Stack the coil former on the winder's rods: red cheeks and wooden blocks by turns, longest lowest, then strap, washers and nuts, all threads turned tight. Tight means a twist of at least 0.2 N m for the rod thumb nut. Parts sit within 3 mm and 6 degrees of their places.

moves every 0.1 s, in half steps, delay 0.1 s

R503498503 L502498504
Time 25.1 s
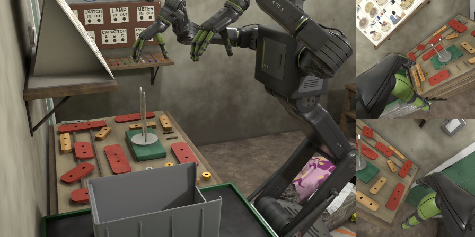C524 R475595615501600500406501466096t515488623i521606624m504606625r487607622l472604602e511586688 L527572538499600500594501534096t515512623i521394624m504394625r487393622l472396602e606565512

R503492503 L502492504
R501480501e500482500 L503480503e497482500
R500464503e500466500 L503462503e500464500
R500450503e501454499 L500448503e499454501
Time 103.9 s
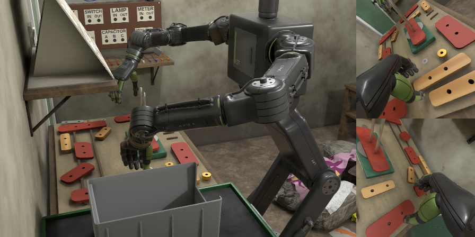C524 R452629599500600500440500420078t514500624i521594626m504593625r487594621l472593608e498589687 L476644492500600500534500406045t515483625i521423626m504423625r488423621l473421609e554580458

Lt501486497i500508498m500507499
Lt500499500i500500499m500501500
L501500501i500498500
L501510501
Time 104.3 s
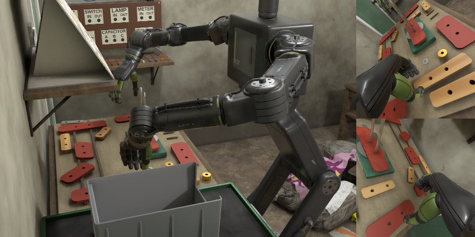C524 R452629599500600500440500420078t514500624i521594626m504593625r487594621l472593608e498589687 L476644492500600500534500406032t516475623i521429624m504427625r488424621l473422609e553580458

L501520501
L501526501
L503524500
L503514500
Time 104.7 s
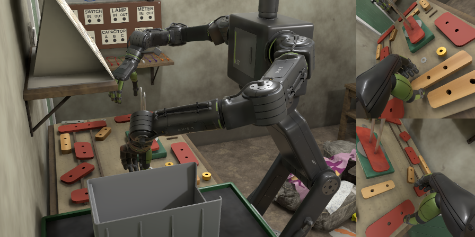C524 R452629599500600500440500420078t514500624i521594626m504593625r487594621l472593608e498589687 L476649492500600500534500406041t515481625i521425625m504425625r488424621l473422609e553583459

hold
hold
hold
L503498497t500494500i500505500m500505500r500505500l500506500
L504498496
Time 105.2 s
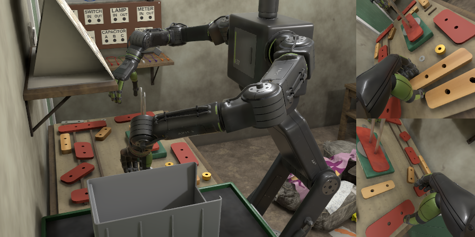C524 R452629599500600500440500420078t514500624i521594626m504593625r487594621l472593608e498589687 L476650492500600500534500406039t515480625i521426625m504426625r488425621l473423609e553583459

L504498496i500505500m500505500r500505500
Lt500495500i500505500m500505500r500505500l500505500
Lt501491498i500505499m500502499
Lt502472490i500514496m500507497r500505500l500505500
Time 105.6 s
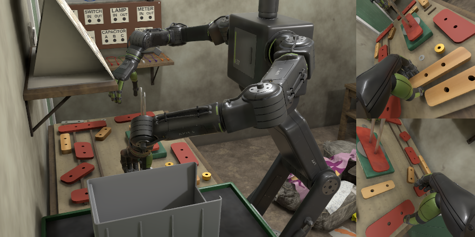C524 R452629599500600500440500420078t514500624i521594626m504593625r487594621l472593608e498589687 L476650491500600500534500406029t515476625i521431626m504431625r488431621l473429609e553583459

Lt505458480i499521492m500511495
Lt504462482
Lt504464484r500505498l500492500
Li500523492m501513496
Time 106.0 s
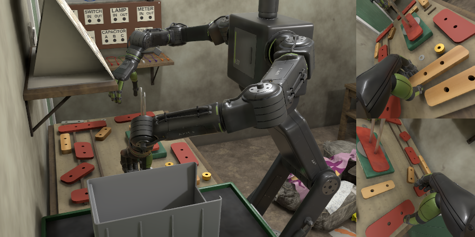C524 R452629599500600500440500420078t514500624i521594626m504593625r487594621l472593608e498589687 L476650491500600500534500406025t516470623i520430625m503430625r487434622l473433609e553583459

hold
hold
Lr501503500
Lr501502500
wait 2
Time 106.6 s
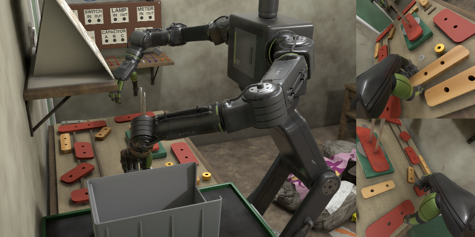C524 R452629599500600500440500420078t514500624i521594626m504593625r487594621l472593608e498589687 L476650491500600500534500406025t516471624i522430625m504430625r488435621l473425609e553583459

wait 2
L501482501
L503464503500498500500
L505444507500492500500
L506430514500484500500e512462489
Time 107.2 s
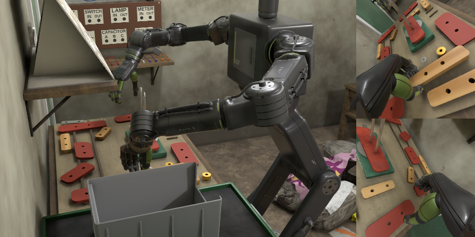C524 R452629599500600500440500420078t514500624i521594626m504593625r487594621l472593608e498589687 L476644492500600500536500407025t516471624i522430625m504430625r488435621l473425609e555580458

L507420522501476499500
L509416529501468499500
L512422532501464499500
L512428535501464499500
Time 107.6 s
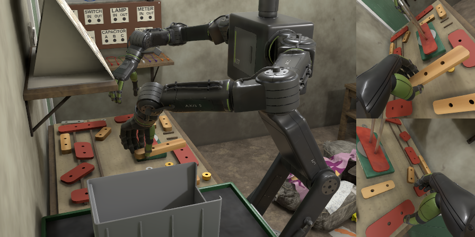C524 R452629599500600500440500420078t514500624i521594626m504593625r487594621l472593608e499588687 L478627498500600501555501417025t516471624i522430625m504430625r488435621l473425609e560571455

L509434538501464499500e517458496
L509438538501464499500
L509442538503464497500
L506444538503464500500
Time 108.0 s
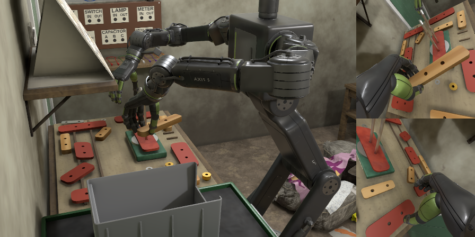C524 R452629599500600500440500420078t514500624i521594626m504593625r487594621l472593608e498589687 L479615504501600501573500432025t516471624i522430625m504430625r488435621l473425609e563565454

L506450538503464500500
L503452538501462499500
L502456537501462499500
L502458537501464499500
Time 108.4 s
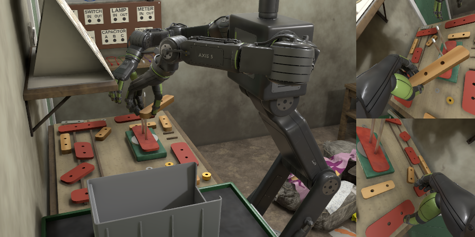C524 R452629599500600500440500420078t514500624i521594626m504593625r487594621l472593608e498589687 L480604513500600503590501457025t516471624i522430625m504430625r488435621l473425609e563555456

L500462535503464500500e481458518
L498464536503464500500
L495470533501464501500
L493474532500462500500
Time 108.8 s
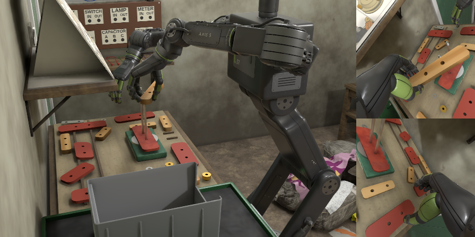C524 R452629599500600500440500420078t514500624i521594626m504593625r487594621l472593608e498588687 L479597521499600504598502483025t516471624i522430625m504430625r488435621l473425609e558547460

L492478530500462500500
L489482530501464501500
L486490528503466500500
L484494526503466500500
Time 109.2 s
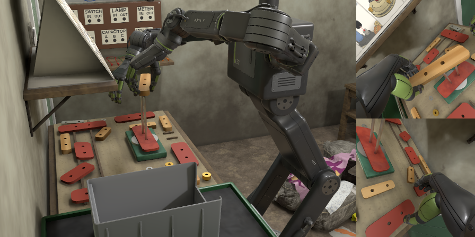C524 R452629599500600500440500420078t514500624i521594626m504593625r487594621l472593608e498589687 L476594527498600504600502510025t516471624i522430625m504430625r488435621l473425609e550541467

L486500522501470501500
L490508518501476501500e470484530
L496516510500484500500
L499518504500492500500
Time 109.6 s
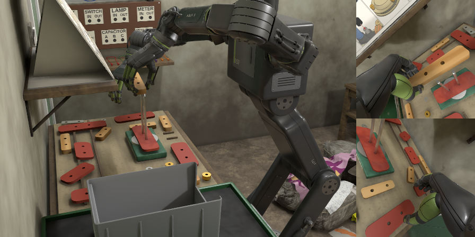C524 R452629600500600500440500420078t514500624i521594626m504593625r487594621l472593608e498588687 L473596531497600505596502528025t516471624i522430625m504430625r488435621l473425609e544537473

L501512501500496500500
hold
hold
hold
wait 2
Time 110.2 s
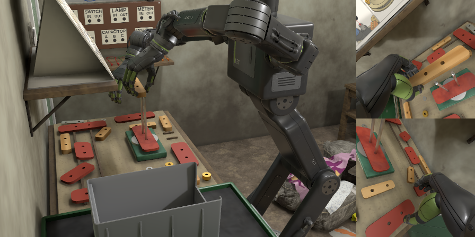C524 R452629600500600500440500420078t514500624i521594626m504593625r487594621l472593608e499588687 L473597532497600504596502529025t516471624i522430625m504430625r488435621l473425609e543538474

L503498497
hold
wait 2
L509498502
L515498508497500500500
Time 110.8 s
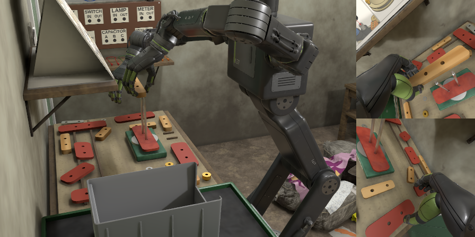C524 R452629600500600500440500420078t514500624i521594626m504593625r487594621l472593608e499588687 L473598532497600504596502529025t516471624i522430625m504430625r488435621l473425609e543538474

L518498510
L519500512497500500500
L518502510496500499500
L515502508
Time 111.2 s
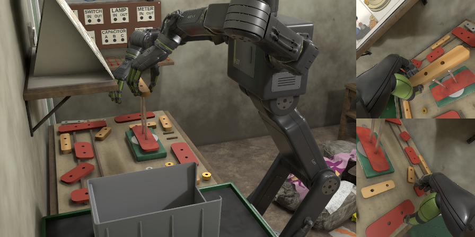C524 R452629600500600500440500420078t514500624i521594626m504593625r487594621l472593608e499588687 L477598534497600501596502529025t516471624i522430625m504430625r488435621l473425609e542537475

L510502504
L506502500
L503504500
L503508500
